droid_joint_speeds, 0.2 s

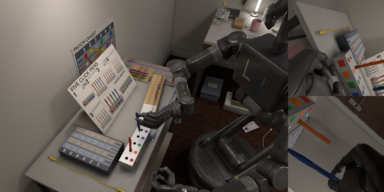R joints 65 15 -71 91 -25 -67 -11, 665 -40 969, 82 -57 -1, 57 82 0, 0, tips 15 36 124, 16 57 126, 7 44 67, -10 41 59, -21 41 54. L joints 48 26 -27 54 110 -52 25, 660 152 841, -1 -100 -2, -93 0 36, 4, tips 17 -33 107, 18 -61 108, 6 -43 75, -10 -40 66, -21 -39 60. Torso joints 228. Base. Camera 872 529 1695, -27 -66 -70, -93 37 0

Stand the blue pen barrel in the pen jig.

[-0.01, -0.03, -0.12, -0.12, -0.11, 0.03, 0.18, 1.00, 0.000, 0.000, 0.000, 0.000, 0.000, 0.000, 0.000, 0.000, 0.000, 0.000, 0.000, 0.000, 0.000, 0.000, 0.000, 0.00, 0.00, 0.00, -0.01, 0.00, 0.00, -0.01, 0.96, 0.000, 0.000, 0.000, 0.000, 0.000, 0.000, 0.000, 0.000, 0.000, 0.000, 0.000, 0.000, 0.000, 0.000, 0.000, 0.001, 0.000, 0.000, 0.00]
